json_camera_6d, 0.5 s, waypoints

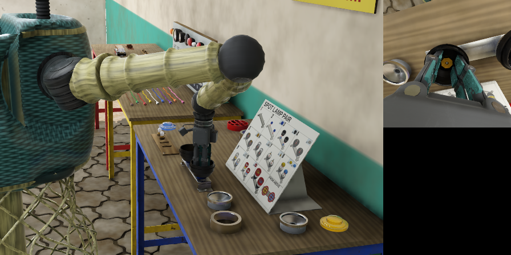R 36 132 1774, -3 94 33, 26 -31 91, 30. Base. Camera 751, 3 -95 -31
{"arm": {"position": [0.036, 0.132, 1.774], "rotation": [-0.965, -0.110, 0.237, 0.260, -0.310, 0.915], "gripper": 0.030}, "base": [0.000, 0.000, 0.000]}

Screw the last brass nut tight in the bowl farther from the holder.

{"arm": {"position": [0.036, 0.135, 1.775], "rotation": [-0.961, -0.115, 0.252, 0.276, -0.308, 0.911], "gripper": 0.016}, "base": [0.000, 0.000, 0.000]}
